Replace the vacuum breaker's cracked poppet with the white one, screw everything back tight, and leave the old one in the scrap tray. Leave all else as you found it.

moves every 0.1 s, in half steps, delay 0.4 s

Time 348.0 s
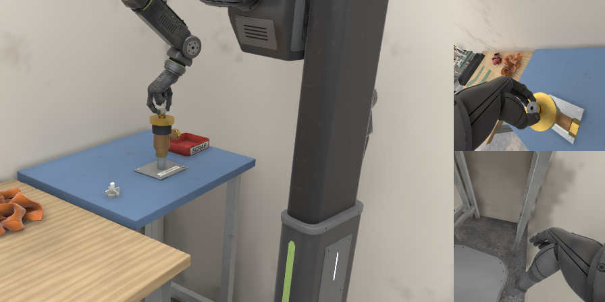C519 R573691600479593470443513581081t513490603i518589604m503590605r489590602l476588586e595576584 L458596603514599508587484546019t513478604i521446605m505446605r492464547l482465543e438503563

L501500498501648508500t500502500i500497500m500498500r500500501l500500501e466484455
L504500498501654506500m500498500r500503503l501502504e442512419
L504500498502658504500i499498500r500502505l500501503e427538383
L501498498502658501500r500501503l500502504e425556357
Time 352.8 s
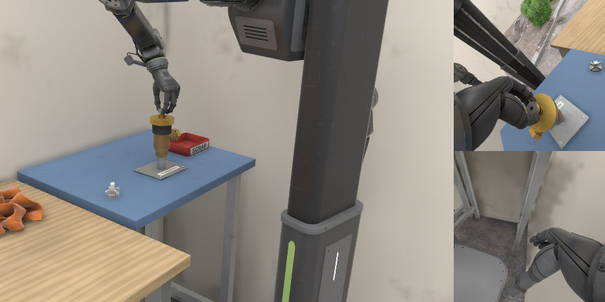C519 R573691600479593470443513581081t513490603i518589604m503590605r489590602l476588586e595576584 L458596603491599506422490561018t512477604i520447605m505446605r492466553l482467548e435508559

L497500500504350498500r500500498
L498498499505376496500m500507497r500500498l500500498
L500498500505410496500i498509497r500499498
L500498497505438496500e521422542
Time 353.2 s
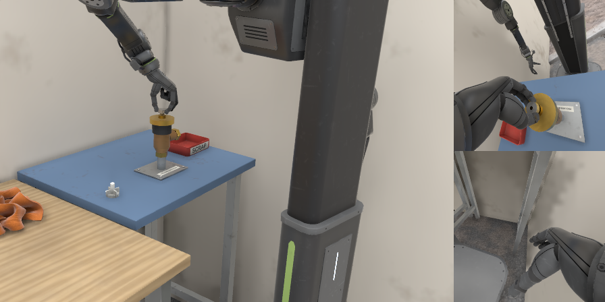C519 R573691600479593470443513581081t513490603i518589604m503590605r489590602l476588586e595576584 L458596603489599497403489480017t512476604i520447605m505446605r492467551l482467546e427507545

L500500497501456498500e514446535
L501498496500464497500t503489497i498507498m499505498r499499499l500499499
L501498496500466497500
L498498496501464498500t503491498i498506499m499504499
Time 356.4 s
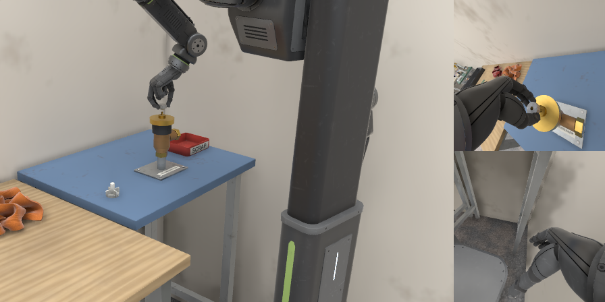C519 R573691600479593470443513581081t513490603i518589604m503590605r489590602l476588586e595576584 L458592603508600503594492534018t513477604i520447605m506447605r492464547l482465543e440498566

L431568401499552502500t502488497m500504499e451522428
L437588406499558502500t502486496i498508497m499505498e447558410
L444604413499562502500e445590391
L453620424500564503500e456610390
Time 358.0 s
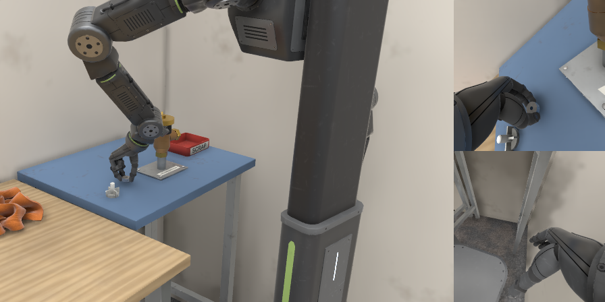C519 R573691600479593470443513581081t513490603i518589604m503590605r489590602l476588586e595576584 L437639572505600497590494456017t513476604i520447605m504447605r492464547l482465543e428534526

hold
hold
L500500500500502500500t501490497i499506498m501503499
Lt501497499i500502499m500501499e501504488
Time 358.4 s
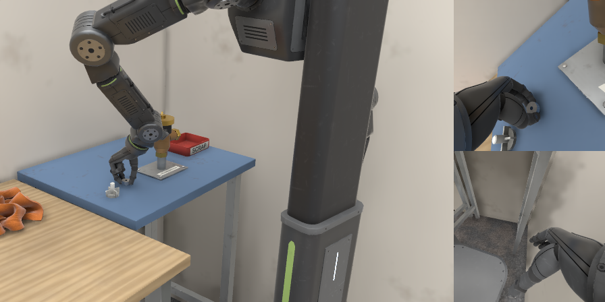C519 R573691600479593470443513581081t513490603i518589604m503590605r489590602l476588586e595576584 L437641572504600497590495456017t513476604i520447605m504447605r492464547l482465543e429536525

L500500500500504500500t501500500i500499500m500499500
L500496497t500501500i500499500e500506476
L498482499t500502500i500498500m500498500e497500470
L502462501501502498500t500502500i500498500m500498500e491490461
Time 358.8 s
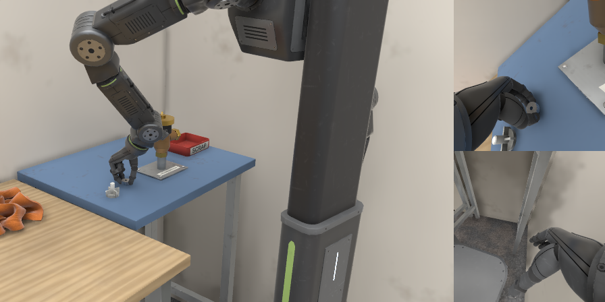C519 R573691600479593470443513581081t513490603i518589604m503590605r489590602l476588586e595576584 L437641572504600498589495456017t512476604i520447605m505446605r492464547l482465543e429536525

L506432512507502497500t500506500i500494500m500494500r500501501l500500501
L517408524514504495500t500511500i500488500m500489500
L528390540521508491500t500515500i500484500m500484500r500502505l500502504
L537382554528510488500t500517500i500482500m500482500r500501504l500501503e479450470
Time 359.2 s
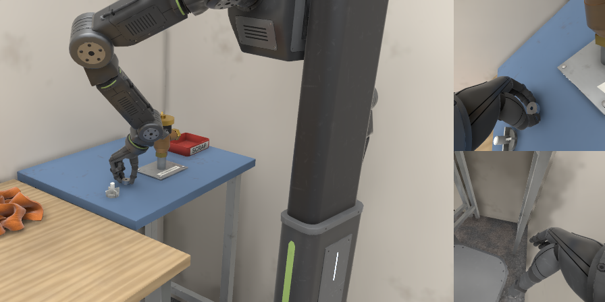C519 R573691600479593470443513581081t513490603i518589604m503590605r489590602l476588586e595576584 L437639572504600497589495454022t513479604i520445605m505445605r492464547l482465543e429537522

L545382564532510486500t500518500i500482500m501482500l501501504e482454480
L552384572535510486500t500517499i500483499m501483500r500499503l501501503e485460489
L554392576534510483500e490470497
L556400580534510483500r500500502e493478507
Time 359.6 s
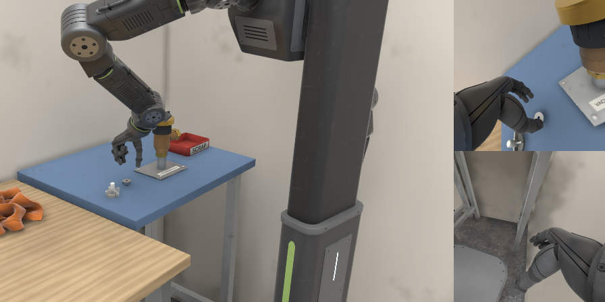C519 R573691600479593470443513581081t513490603i518589604m503590605r489590602l476588586e595576584 L440626576507600504588496452048t512491604i520431605m505431605r492466550l481466545e427532516

L553416577528510485500m500498500r500500502l500500501e496486519
L550436571523508489500e499496532
L540468558r500500501e504506540
L532498545508502496500r500501501e508518540
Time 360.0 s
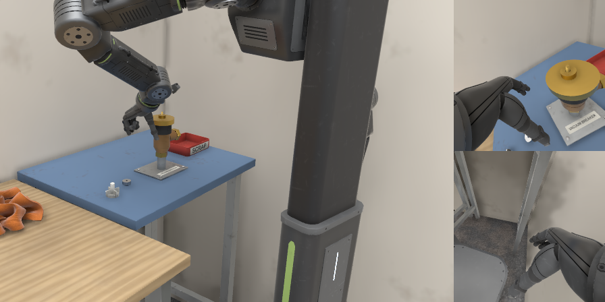C519 R573691600479593470443513581081t513490603i518589604m503590605r489590602l476588586e595576584 L448608588515597521585499447081t512510603i520411604m506412605r492465554l482467549e424526514

L521518532e509520536
L513526519
L506520509
L503512502
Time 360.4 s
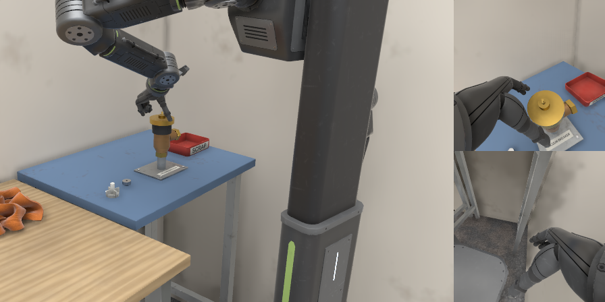C519 R573691600479593470443513581081t513490603i518589604m503590605r489590602l476588586e595576584 L455599599521593531582500443081t512511603i520411604m506410605r492466555l482467550e424525518

hold
hold
hold
Lt500495501i500505501m500505500
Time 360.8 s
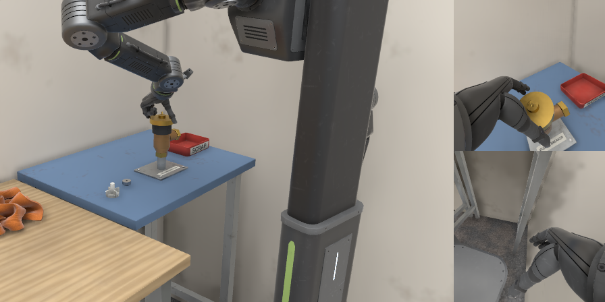C519 R573691600479593470443513581081t513490603i518589604m503590605r489590602l476588586e595576584 L458602602522592532582500443081t512511603i520411604m506410605r492466556l482467550e425528522

hold
Lt500495501i500506501
Lt500493500i500505500m500504500
Lt500494500i500505500m500505500
Lt500495500i500502500
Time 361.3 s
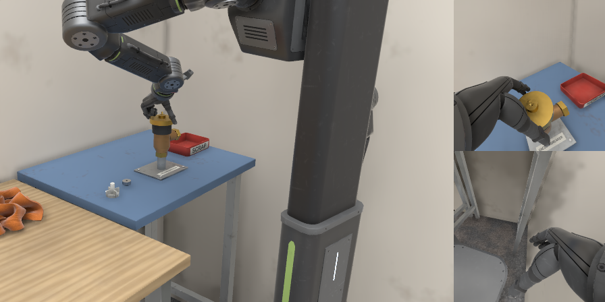C519 R573691600479593470443513581081t513490603i518589604m503590605r489590602l476588586e595576584 L458602602522592532582500443081t513508604i520414605m506413605r492466556l482467550e425528523

Lt500501500i500499500m500505500
Lt500496501i500502500m500501500
Lt500490501i500505501m500503500r500500499
Lt501483501i500507501m500505500r500500497l501500498
L498494499t501483501i499508501m500506500
L498480499m500507500
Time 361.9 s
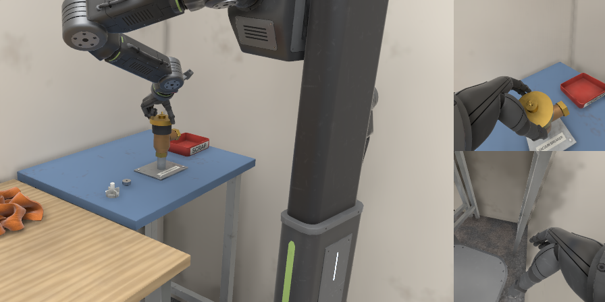C519 R573691600479593470443513581081t513490603i518589604m503590605r489590602l476588586e595576584 L458602602522592532582500443072t512503604i520418605m505419605r492466556l482467550e425528523

L498466499r500500498l500500498
L498456499r500500498
L498454499r500500498l500500498
L498456499
L498466499r500500498l501499498
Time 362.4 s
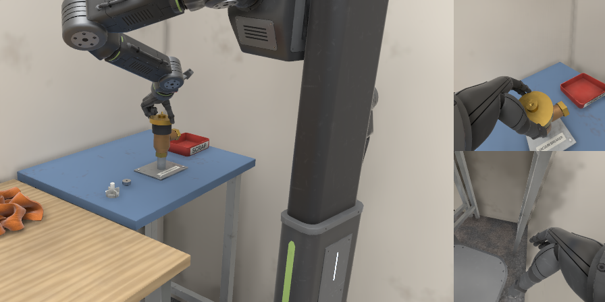C519 R573691600479593470443513581081t513490603i518589604m503590605r489590602l476588586e595576584 L458601602522592532582500443068t512500605i520419605m505419605r492466553l483467548e425528522

hold
L498490499
Lr500499498l500499499e498492503
hold
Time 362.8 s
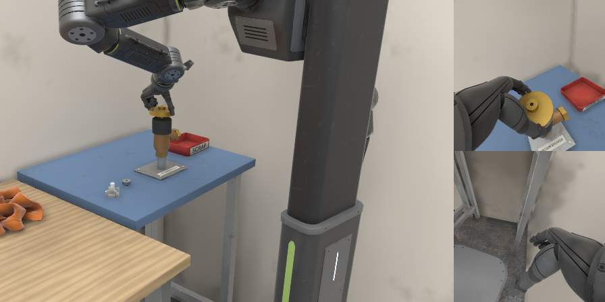C519 R573691600479593470443513581081t513490603i518589604m503590605r489590602l476588586e595576584 L458595602522592532583500444068t513500605i520419605m505419605r492467551l482467546e424524521

hold
hold
Lt500485500r499499499l499499499
L495492496
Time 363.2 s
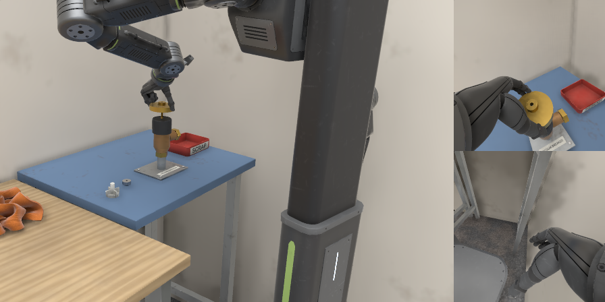C519 R573691600479593470443513581081t513490603i518589604m503590605r489590602l476588586e595576584 L458592602522592532583500443068t513500605i520419605m505419605r492466549l483466544e424523521

L486478492
L463476483500496500500
L431488470501492498500
L402516459501488498500e496480430
L383548450501482498500e500492431
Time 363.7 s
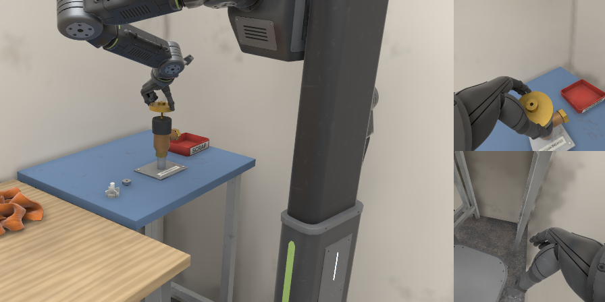C519 R573691600479593470443513581081t513490603i518589604m503590605r489590602l476588586e596576584 L458592602522592532582500443068t512500605i520419605m505419605r491465547l481465543e423522521

L381576449500480500500e506510447
L387600451500476500500e510530463
L400618458500476500500e514546483
L414632462502476501500e519562501
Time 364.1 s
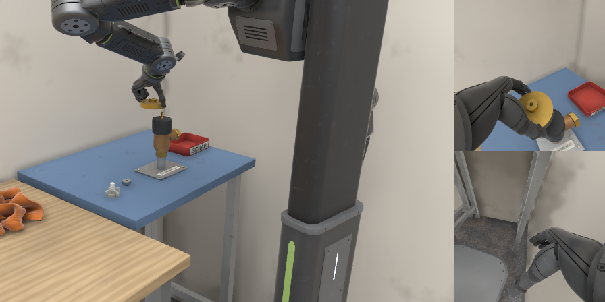C519 R573691600479593470443513581081t513490603i518589604m503590605r489590602l476588586e595576584 L450590599521592533584500446068t512500604i520419605m505419605r491465547l481465543e422519514

L432642468502476501500e524574518
L447650474500478500500e531584532
L464644481500480500500e536588539
L479630488500486500500e538582540
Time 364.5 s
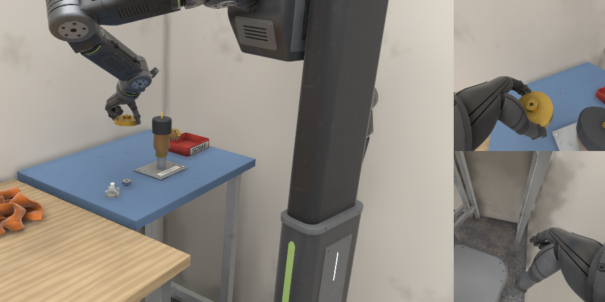C519 R573691600479593470443513581081t513490603i518589604m503590605r489590602l476588586e595576584 L432603592518592535590500456068t512500604i520419605m505419605r491465547l481465543e424522507

L490606493
L497578498
L501550498
L501528498
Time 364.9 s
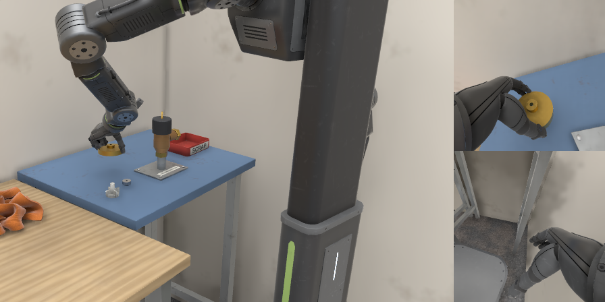C519 R573691600479593470443513581081t513490603i518589604m503590605r489590602l476588586e595576584 L422626588514592538594499467068t512500604i520419605m505419605r491465547l481465543e428534511

L500512500500498500500
hold
hold
Lt502485501r500499499
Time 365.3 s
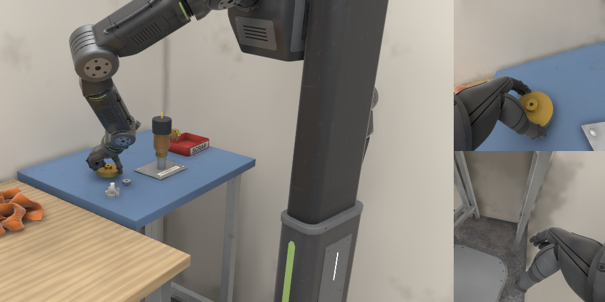C519 R573691600479593470443513581081t513490603i518589604m503590605r489590602l476588586e595576584 L421640587513592538595500470068t512500604i520419605m505419605r491465547l481465543e433543515

hold
Lt501492500i500504500m500503500
L500504500501502498500t499500500i500499500m500500501r500501501
Lt499501500m500499500
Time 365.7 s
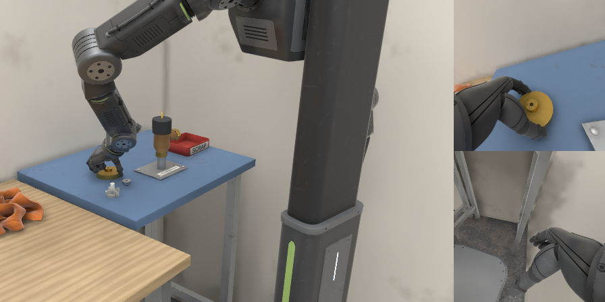C519 R573691600479593470443513581081t513490603i518589604m503590605r489590602l476588586e595576584 L421641587512592538596500471068t512500604i520419605m506419605r491465547l481465543e433544515

L500502500500504500500t499501500i500498500m500498500
L499490502498504499500t500501500i500498500m500497500
L499470502t500502500i500497500m500496500
L499442504485518497500t500506499i500495499m500494500r500500502l501501503
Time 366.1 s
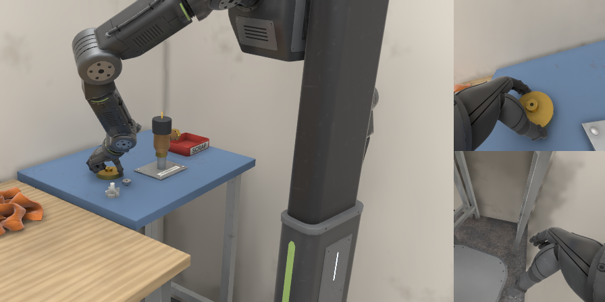C519 R573691600479593470443513581081t513490603i518589604m503590605r489590602l476588586e595576584 L421641587511592539596500470071t512502604i520419605m506419605r491465547l481465543e433545515

L501420508463542493500i500497500m499496500r500501505l500501503
L503410512444572496500t501503500
L507412515433598501500l501502503e452362574
L509416514437618509500r500500502l501501503e467376573
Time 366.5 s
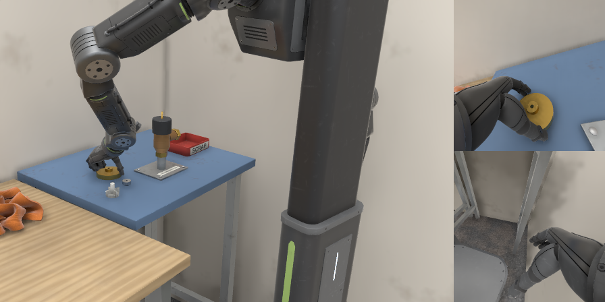C519 R573691600479593470443513581081t513490603i518589604m503590605r489590602l476588586e595576584 L421639587512592538595500469076t512504604i520415605m506416605r491465548l481465543e433544515

L514420515449632513500e480398555
L519424514466638513500r500500502e488418538
L522430511481640509500r500500502l500500501e492436519
L525434510494636505500l500500501e494452505
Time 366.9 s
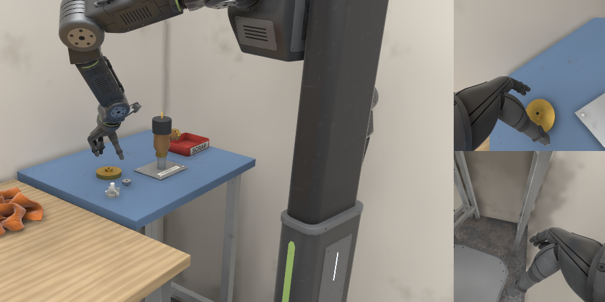C519 R573691600479593470443513581081t513490603i518589604m503590605r489590602l476588586e595576584 L422626588521598505578486439081t513509604i520413605m505413605r491466552l482467547e425528520

L526438512499632502500l500500501e496484482
L529440511502630501500e497508473
L532440511501634498500e499514477
L536438509501640498500e501510496
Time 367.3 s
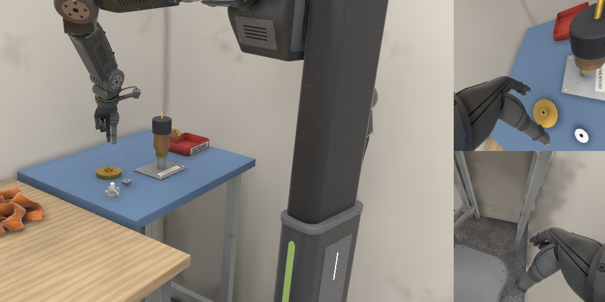C519 R573691600479593470443513581081t513490603i518589604m503590605r489590602l476588586e595576584 L424615589506597475521474406081t513508604i520413605m505413605r491466555l482467549e422514526

L540438509501644496500e503502517
L542438510501646496500e504496535
L543442512500646497500e507492542
L545444513500646497500e509488556
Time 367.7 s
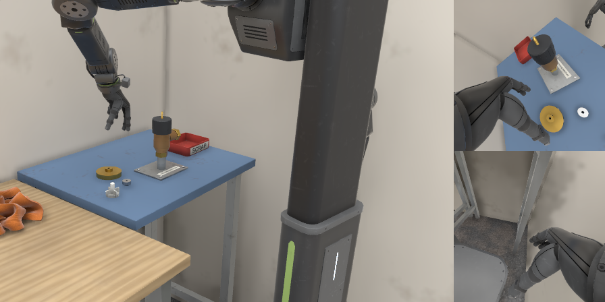C519 R573691600479593470443513581081t513490603i518589604m503590605r489590602l476588586e595576584 L428606591487596476456473414081t513508604i520413605m505413605r491466555l482467549e422512524

L548446512500646497500e512478565
L548448512500646497500e514472569
Re500500500 L549452513498646499500e518460577
L551458515500646500500e527444586
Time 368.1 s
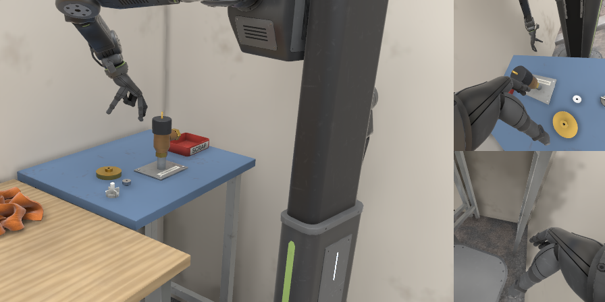C519 R573691600479593470443513581081t513490603i518589604m503590605r489590602l476588586e595576584 L434597593475596492409473469081t513508604i520413605m505413605r491466555l482467549e422512527

L554466517499646502500e535438589
L555476520500646500500e543434595
L558490519497644500500e546450587
L555508520497642500500e546472580
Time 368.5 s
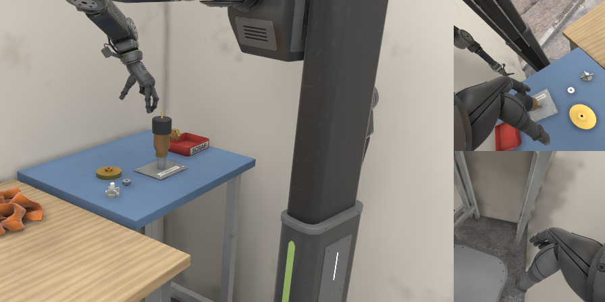C519 R573691600479593470443513581081t513490603i518589604m503590605r489590602l476588586e596576584 L441589596477597512413474542081t513508604i520413605m505413605r491466555l482467549e424508537

L552538517499636502500e545502572
L543568516500622500500e542528562
L529590511500590500500e533554546
L517598507500554500500e525570530
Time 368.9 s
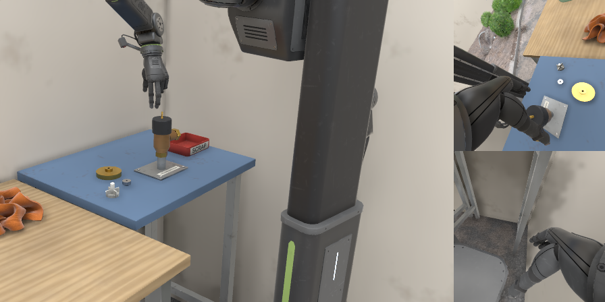C519 R573691600479593470443513581081t513490603i518589604m503590605r489590602l476588586e595576584 L451586600492596525468473591081t513508604i520413605m505413605r491466555l482467549e429499551

L509584501e517564517
L504564498e511548508
L502538497e508528506
L500520497
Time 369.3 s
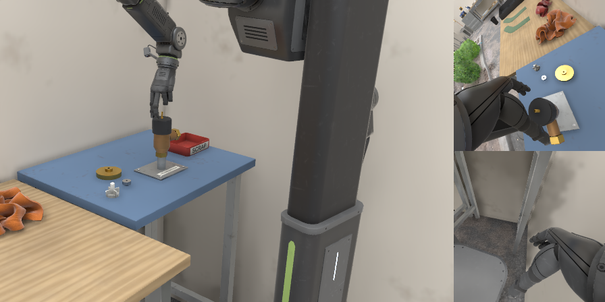C519 R573691600479593470443513581081t513490603i518589604m503590605r489590602l476588586e595576584 L457596603507597525526474593081t513508604i520413605m505413605r491466555l482467549e436501561

hold
hold
hold
hold
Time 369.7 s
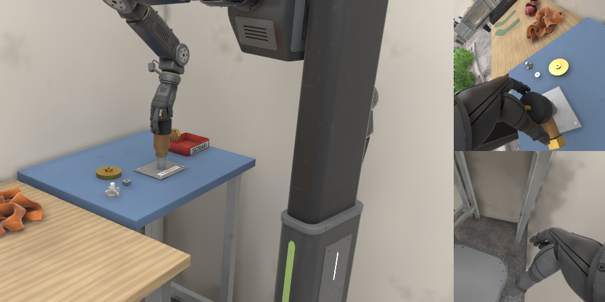C519 R573691600479593470443513581081t513490603i518589604m503590605r489590602l476588586e595576584 L458606603509597524532474591081t513508604i520413605m505413605r491466555l482467549e438510563

Lt500493500i500504500m500506500l501501501
L500500497500498500500
Lt500494500i500504500m500506500
L500500497500496500500t500495500i500504500m500506500
Lt500494500i500505500m500505500
L498500499500496500500t500494500i500505500m500505500
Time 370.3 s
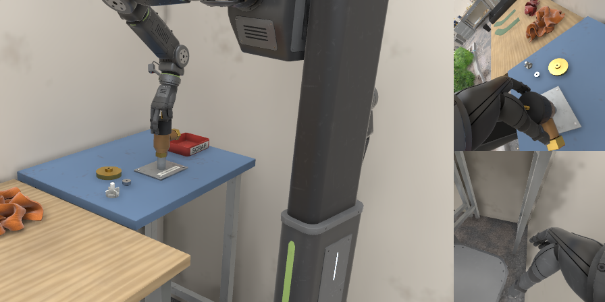C519 R573691600479593470443513581081t513490603i518589604m503590605r489590602l476588586e595576584 L458606603509597525532474591080t513507604i520415605m505414605r491466555l482467550e438510563

L498500499501496498500t500494500i500505500m500505500
L498500499501496498500t500499500i500505500m500505500
L498500496500496500500i500505500m500505500
L498500496500496500500i500501500m501500500
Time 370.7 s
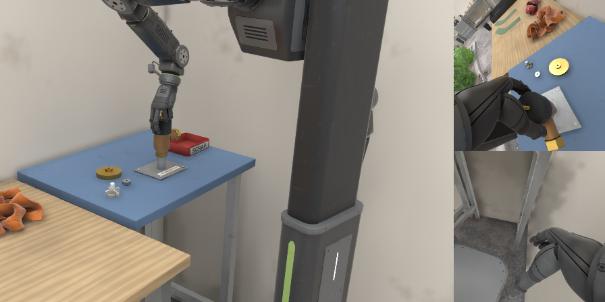C519 R573691600479593470443513581081t513490603i518589604m503590605r489590602l476588586e595576584 L458606603508597525531474592064t513498604i520421605m505422605r492466555l482468550e438511563

L500498497500492500500t500487500i500504500m500504500r500500499l500499499
L501498498500488500500t501474498i499509500m500509499r500500497l500500498
L500500497500480500500t502466494i499515499m499514497
L500500497500470500500m499515497l501500498
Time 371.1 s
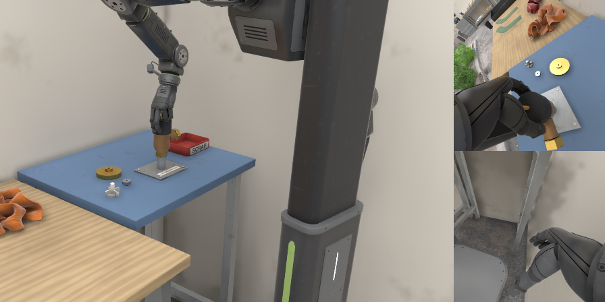C519 R573691600479593470443513581081t513490603i518589604m503590605r489590602l476588586e595576584 L458606603508597525529474592058t513497604i520426605m505427605r492466555l482468550e438511563

L501500496501450498500t504469494i498517499m499516497r500500498l501500498
L502500494501428498500r500500498e493508490
L504500495501396498500t508469494m499517497r500500498l500500498
L507498497501368498500t510468494r500500498l500500498
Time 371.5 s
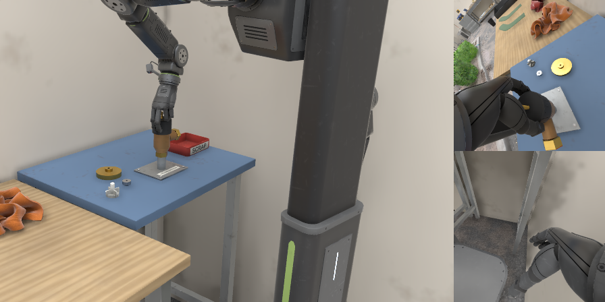C519 R573691600479593470443514581081t513490603i518589604m503590605r489590602l476588586e595576584 L458606603506597525524474594054t512493604i520427605m505427605r492466553l482467549e438511563

L508498499503350500500e475516462
L506498499503340500500t509468493m499516497r500500498l500499498
L504498501502338501500t504468493r500499498e469502451
L502498501501336498500
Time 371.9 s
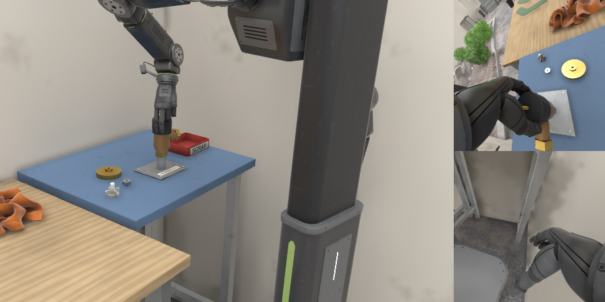C519 R573691600479593470443514581081t513490603i518589604m503590605r489590602l476588586e596576584 L458606603498597525493475597053t507493604i521428606m506427605r492466551l483467546e437513562

L502498501500336500500e469486451
L500498503502336501500
L499498502502336501500e473476456
L499500502502336501500t502469493m500515497r500499499l500499499e473488446
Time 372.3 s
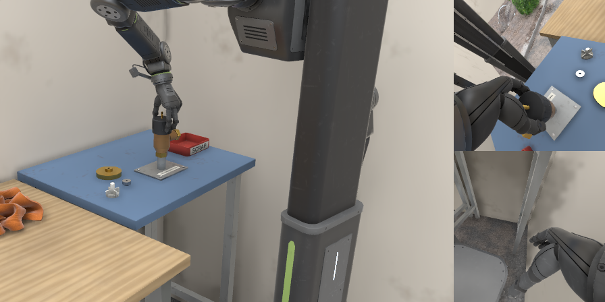C519 R573691600479593470443514581081t513490603i518589604m503590605r489590602l476588586e596576584 L458606603480597516426474562053t515493605i520427606m505428605r492466549l482466544e433515556

L499500502502336501500e476512438
L497498500500336500500e480524439
L496498502502336501500
L494498501502336501500
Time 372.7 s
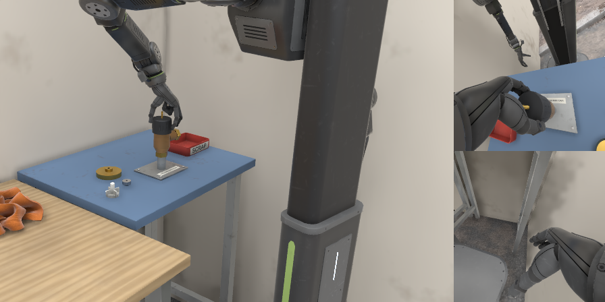C519 R573691600479593470443513581081t513490603i518589604m503590605r489590602l476588586e595576584 L458606603474597495405474484053t514493605i520427606m505428605r492466548l482466544e429513548

L494498501502336501500
L493498500502336501500e510564473
L494498498500336503500e515556496
L492498497499336502500e522548518
